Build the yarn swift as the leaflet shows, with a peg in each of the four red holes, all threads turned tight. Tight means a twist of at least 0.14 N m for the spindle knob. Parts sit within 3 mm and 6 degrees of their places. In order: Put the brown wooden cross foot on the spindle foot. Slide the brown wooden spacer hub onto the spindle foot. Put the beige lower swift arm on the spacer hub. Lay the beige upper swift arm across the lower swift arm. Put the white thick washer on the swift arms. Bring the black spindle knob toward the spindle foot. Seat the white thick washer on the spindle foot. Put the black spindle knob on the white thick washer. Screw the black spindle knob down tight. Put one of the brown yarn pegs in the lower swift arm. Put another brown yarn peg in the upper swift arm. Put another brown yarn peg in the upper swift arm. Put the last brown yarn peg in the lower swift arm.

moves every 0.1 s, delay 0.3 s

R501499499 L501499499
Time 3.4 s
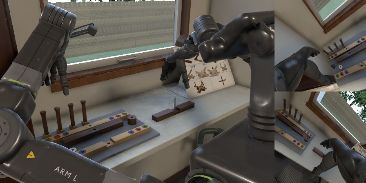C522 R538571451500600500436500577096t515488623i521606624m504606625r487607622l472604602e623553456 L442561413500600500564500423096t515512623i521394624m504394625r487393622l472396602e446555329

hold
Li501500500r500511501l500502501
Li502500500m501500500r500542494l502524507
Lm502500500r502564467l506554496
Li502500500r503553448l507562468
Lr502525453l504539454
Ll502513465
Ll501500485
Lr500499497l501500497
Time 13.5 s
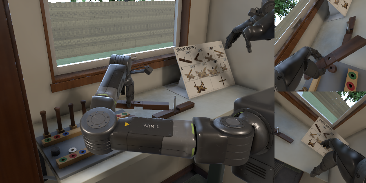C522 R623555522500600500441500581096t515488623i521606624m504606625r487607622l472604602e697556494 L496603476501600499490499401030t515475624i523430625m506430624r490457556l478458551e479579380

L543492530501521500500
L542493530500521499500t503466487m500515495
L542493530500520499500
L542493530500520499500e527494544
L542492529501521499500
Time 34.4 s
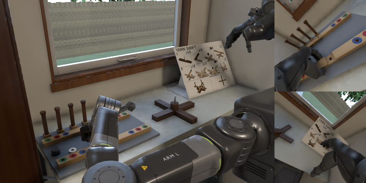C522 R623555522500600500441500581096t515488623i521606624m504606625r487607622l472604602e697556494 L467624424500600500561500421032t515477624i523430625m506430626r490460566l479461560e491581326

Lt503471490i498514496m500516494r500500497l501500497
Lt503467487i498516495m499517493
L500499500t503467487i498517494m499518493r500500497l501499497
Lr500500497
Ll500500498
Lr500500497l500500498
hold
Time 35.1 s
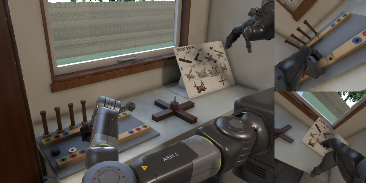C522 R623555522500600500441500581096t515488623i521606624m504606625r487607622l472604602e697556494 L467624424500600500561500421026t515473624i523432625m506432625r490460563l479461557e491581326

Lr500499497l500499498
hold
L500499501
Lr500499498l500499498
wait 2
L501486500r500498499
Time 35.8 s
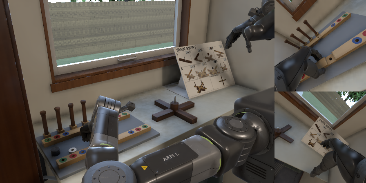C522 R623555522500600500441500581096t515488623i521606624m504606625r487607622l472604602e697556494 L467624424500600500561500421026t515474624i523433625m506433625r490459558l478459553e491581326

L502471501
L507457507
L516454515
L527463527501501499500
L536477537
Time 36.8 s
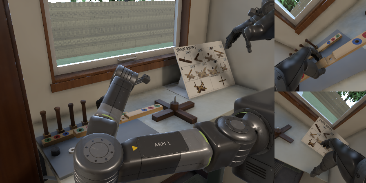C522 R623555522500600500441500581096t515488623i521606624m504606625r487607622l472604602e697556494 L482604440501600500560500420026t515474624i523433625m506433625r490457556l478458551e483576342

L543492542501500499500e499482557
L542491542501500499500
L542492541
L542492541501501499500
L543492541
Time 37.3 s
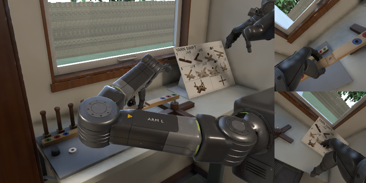C522 R623555522500600500441500581096t515488623i521606624m504606625r487607622l472604602e697556494 L504601461502600501561500420026t515474624i523433625m506433625r490457556l478458551e480567369

L543492541502500499500e521486555
L543492540e525486553
L542491541501500499500e527489550
L540493538e528493546
L530500529501500499500e522497533
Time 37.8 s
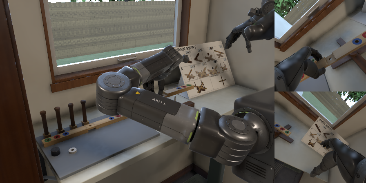C522 R623555523500600500441500581096t515488623i521606624m504606625r487607622l472604602e697556494 L524598482503600502560500420026t515474624i523433625m506433625r490457556l478458551e486561397

L519506517
L507506507
L502502501
hold
hold
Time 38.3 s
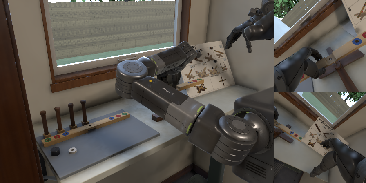C522 R623555523500600500441500581096t515488623i521606624m504606625r487607622l472604602e697556494 L539598496504600502560499420026t515474624i523433625m506433625r490457556l478458551e498557417

hold
hold
hold
L499498497
hold
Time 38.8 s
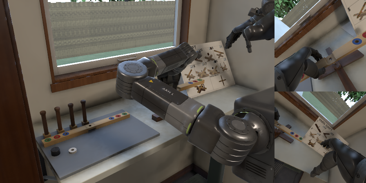C522 R623555523500600500441500581096t515488623i521606624m504606625r487607622l472604602e697556494 L540599497504600503560500420026t515474624i523433625m506433625r490457556l478458551e498558418

hold
hold
L498506497500501500500
L497513496
L497515497
L498511499
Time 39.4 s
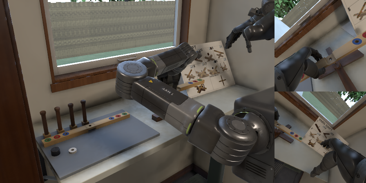C522 R623555523500600500441500581096t515488623i521606624m504606625r487607622l472604602e697556494 L540598497504600503560500420026t515474624i523433625m506433625r490457556l478458551e498558417

L499506498
L500502497
L501500497
L501501499
L500510499
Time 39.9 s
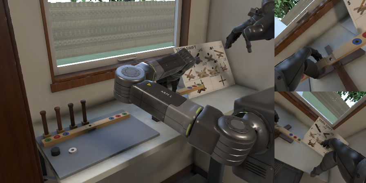C522 R623555523500600500441500581096t515488623i521606624m504606625r487607622l472604602e697556494 L539605496504600503559500420026t515474624i523433625m506433625r490457556l478458551e497561417

L499519499
L499522499
L499517499
L499509498e500501500
Lt503466486m500516494r499500500e500497499
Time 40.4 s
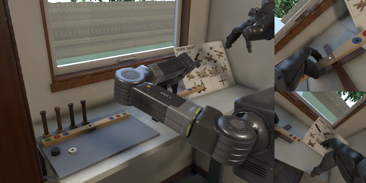C522 R623555523500600500441500581096t515488623i521606624m504606625r487607622l472604602e697556494 L539610496504600503560500420026t515474624i523433625m506433625r490457556l478458551e496563417

hold
hold
hold
L499499499t501483495i499509498m499509497
Lt501500500i499500500m500501500
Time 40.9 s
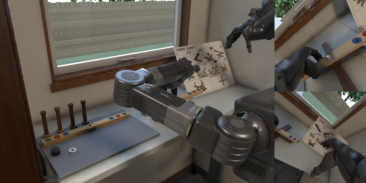C522 R623555523500600500441500581096t515488623i521606624m504606625r487607622l472604602e697556494 L539614496504600503560500420026t516473624i523433625m507433625r490457556l478458551e496565417

Lt500501500i500499500m500499500
Lt500501500i500498500m500498500
Lt499501500i500498500m500498500
Lt499502500i500497500m500497500
Lt499508500i500492500m500492500r500501504l500501503
Li500493500m500494500
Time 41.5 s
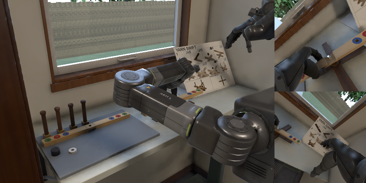C522 R623555523500600500441500581096t515488623i521606624m504606625r487607622l472604602e697556494 L539613496504600503560500420030t516476624i523431625m507431626r490457556l478458551e496565417

Lt500505500i500497500r500502507l501502506
Lt500501500r500500504
L500492498i501501500r500499503l500500503
L500479498r500500502l500500502
L488473494t500505500i500494500m499495500r500500502
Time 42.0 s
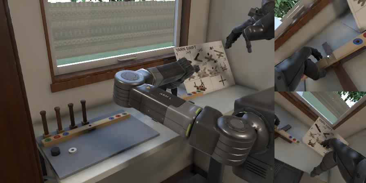C522 R623555523500600500441500581096t515488623i521606624m504606625r487607622l472604602e697556494 L539614496504600503560500420045t515483624i523423625m507424626r490458560l478460554e496565417

L469480486500500501500t500507500i500493500m499493500
L452489478499500501500t500506500r500501501l501500501
L444496475i500497500r500501501e475505457
L443499475e478506456
L444500476500500501500r500501501e481506456
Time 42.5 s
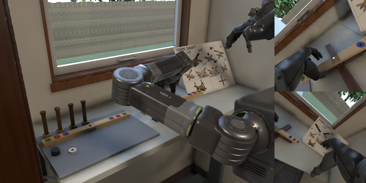C522 R623555523500600500441500581096t515488623i521606624m504606625r487607622l472604602e697556494 L534606494504600503560500420052t515487624i524420625m506420626r490458564l478461558e494562413

L446500476
L445501475499499501500
L444500475
L443500475499500501500
L443500475e495505465
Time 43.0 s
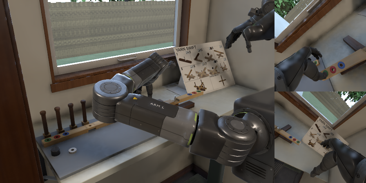C522 R623555523500600500441500581096t515488623i521606624m504606625r487607622l472604602e697556494 L507606483502600502559500420058t515490624i524417625m506417626r490460566l479461559e483565392

L444500475500500501500
L446501476500500501500
L447504476499500502500
L457509481
L474517489500499501500
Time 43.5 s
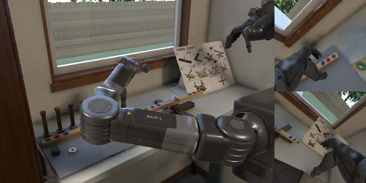C522 R623555522500600500441500581096t515488623i521606624m504606625r487607622l472604602e697556494 L479606471502600501560500420058t515490624i524417625m506417626r490460566l479461559e479569373

L490517495
hold
L501501499
hold
hold
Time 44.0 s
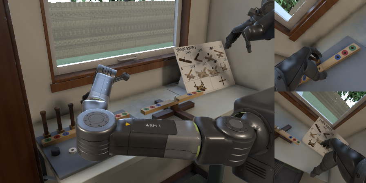C522 R623555522500600500441500581096t515488623i521606624m504606625r487607622l472604602e697556494 L462612464500600500560500420058t515490624i524417625m506417626r490460566l479460559e479574365

hold
hold
L501499500
hold
L501499500
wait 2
L503506500
L504514501
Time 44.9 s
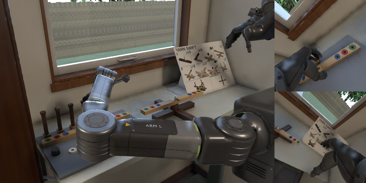C522 R623555522500600500441500581096t515488623i521606624m504606625r487607622l472604602e697556494 L462613464500600500560500420058t515490624i524417625m506417626r490460566l479460559e479574365

L503521500
L501523500
L501519499e500502498
L501514499
L501506499
hold
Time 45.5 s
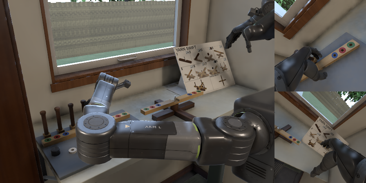C522 R623555522500600500441500581096t515488623i521606624m504606625r487607622l472604602e697556494 L463620464500600500560500420058t515490624i524417625m506417626r490460566l479461559e479576365

hold
Lt500497500i500503500m501503500
Lt500495500i500505500m501505500
Lt500495500i500505500
Lt500495500i500505500m500505500
Lt500496500i500505500m500505500
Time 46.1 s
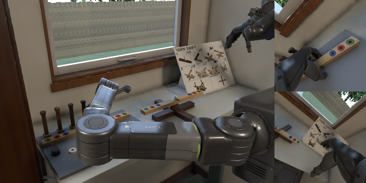C522 R623555522500600500441500581096t515488623i521606624m504606625r487607622l472604602e697556494 L463624464500600500560500420057t515489624i524417625m506417625r490460566l479460559e479577365

Lt500496500i500500501m500505500
Lt500496500i500499500m500506500
Lt500496500m500506500
Lt500496500m500501500
Lt500496500
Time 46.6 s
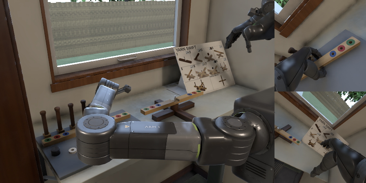C522 R623555522500600500441500581096t515488623i521606624m504606625r487607622l472604602e697556494 L463624464500600500560500420045t515482624i524424626m507423626r490460566l479461559e479577365

Lt500496500
Lt500496500
Lt500496500
Lt500496500
Lt500496500
Lt500496500
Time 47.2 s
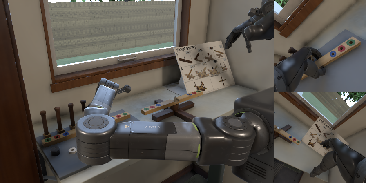C522 R623555522500600500441500581096t515488623i521606624m504606625r487607622l472604602e697556494 L463624464500600500560500420038t515476624i524422625m507424626r490460566l479461559e479577365

Lt500496500
Lt500495500
hold
Lt500494499
Lt500493499
hold
Lt500500499m500501499
Lt501487496i499507499m499508498r500500499l500500499
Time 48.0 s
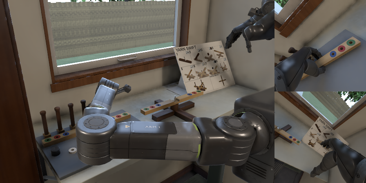C522 R623555522500600500441500581096t515488623i521606624m504606625r487607622l472604602e697556494 L463624464500600500560500420034t515471625i524422625m507423626r490460566l479460559e479577365

Lt502475490i499513498m499514496r500500497l500500497
Lt504466484i498517496m499518494
Lt504467485i499515497r500500497
Lr500500497l501499498
Ll501499498
Lr500500497l501499498
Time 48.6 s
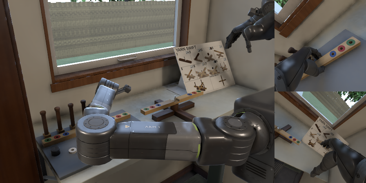C522 R623555522500600500441500581096t515488623i521606624m504606625r487607622l472604602e697556494 L463624464500600500560500420027t515467624i523425625m506425625r490460564l479460557e479577365

Lr500499497l500500498
hold
L500491499r500499497l500500498
L500478499
L501461500
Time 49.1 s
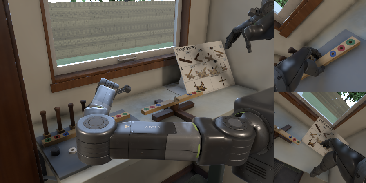C522 R623555522500600500441500581096t515488623i521606624m504606625r487607622l472604602e697556494 L463624464500600500560500420026t515466624i524425625m506425625r490460559l479459553e479577365

L502447500r500499499l500499499
L503439500
L506437501e502478511
L513446503500502500500t503469486r500499499e502478512
L520459506500506500500
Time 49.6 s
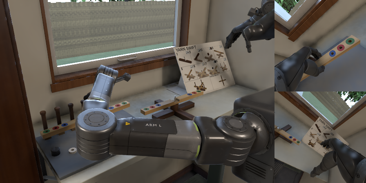C522 R623555522500600500441500581096t515488623i521606624m504606625r487607622l472604602e697556494 L463609464500600500560500420026t515466624i524425625m506425625r490459557l478459552e479573366

L525475507500512501500
L529485508500517501500
L534492510500520501500
L539498512500521501500
L542501513500522501500
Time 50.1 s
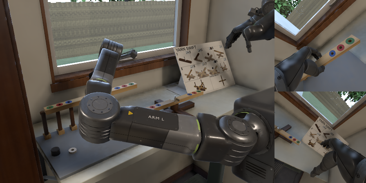C522 R623555522500600500441500581096t515488623i521606624m504606625r487607622l472604602e697556494 L471588467500600500551500414026t515466624i524425625m506425625r490458556l478458551e480565370

L543503513500522501500e500498511
L543503513500521501500
L543503512500521501500
L543504512500521501500
L543504513501521500500
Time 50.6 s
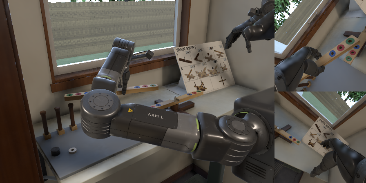C522 R623555523500600500441500581096t515488623i521606624m504606625r487607622l472604602e697556494 L490589473498600500518501402026t515466624i524425625m506425625r490458556l478458551e480565375

L543503513501521500500
L543503513500521500500
L542503512500521501500e506498525
L542503512501521501500e507498525
L543503513501521501500
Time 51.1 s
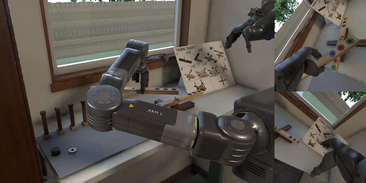C522 R623555523500600500441500581096t515488623i521606624m504606625r487607622l472604602e697556494 L511591480497600502482501402026t515466624i524425625m506425625r490458556l478458551e481566384

L543503513501521501500
L543504512500521501500
L543503512500521501500
L542503512500521500500e515502532
L542503512501521500500e517502532
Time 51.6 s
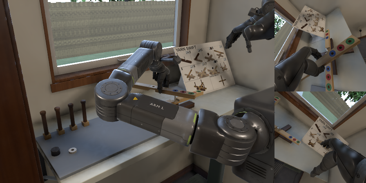C522 R623555523500600500441500581096t515488623i521606624m504606625r487607622l472604602e697556494 L532593487496600503449501414026t515466624i524425625m506425625r490458556l478458551e485566397

L537506511501518500500
L527510507501513501500
L514511503500508500500
L506506500
hold
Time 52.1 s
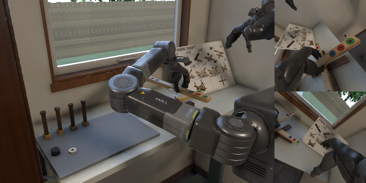C522 R623555523500600500441500581096t515488623i521606624m504606625r487607622l472604602e697556494 L552596493497600504423500436026t515466624i524425625m506425625r490458556l478458551e493567413

hold
hold
L499498499501500500500
hold
L498502497i498516496r499499500
L496509495
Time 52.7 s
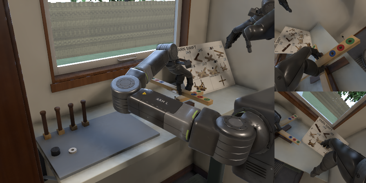C522 R623555523500600500441500581096t515488623i521606624m504606625r487607622l472604602e697556494 L554599494497600504420500440026t515466624i524425625m506425625r490458556l478458551e494569416

L496514494
L498513496500501500500
L499508498
L499504499
hold
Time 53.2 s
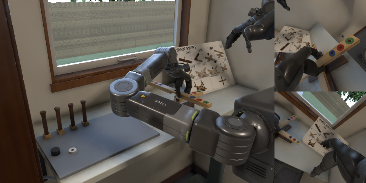C522 R623555523500600500441500581096t515488623i521606624m504606625r487607622l472604602e697556494 L553603493497600504420500440026t515466624i523425625m506425625r490457556l478458551e493571415

L499500497
L500505497
L500515498
L500521499t502470486e499508500
L499520500
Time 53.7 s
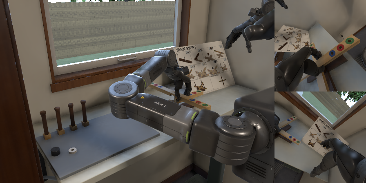C522 R623555523500600500441500581096t515488623i521606624m504606625r487607622l472604602e697556494 L553605493497600504419500441026t515466624i523425625m506425625r490457556l478458551e493573415

L500513499
hold
hold
hold
hold
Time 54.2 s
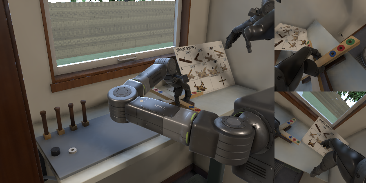C522 R623555523500600500441500581096t515488623i521606624m504606625r487607622l472604602e697556494 L553613493497600504419500441026t515466624i523425625m506425625r490457556l478458551e492577414

hold
L499499498
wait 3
Lt501484495i500508499m500509498
Lt501500500i500501500m500501500
Lt500501500i500499500m500499500
Lt500501500i500498500m500498500
Lt500501500i500498500m500498500
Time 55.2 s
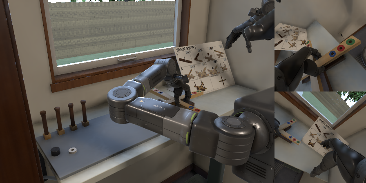C522 R623555523500600500441500581096t515488623i521606624m504606625r487607622l472604602e697556494 L553614492497600504419500441026t514466624i523425625m506425625r490457556l478458551e492577414

Lt500502500i500497500m500497500
Lt500514500i500491500m500492500r500502503l500501501
Lt500518500i500491500r501503504l501502505
Lt500515500i500494500m500496500r500502506l500501504
Li501500500m500501500l500501503
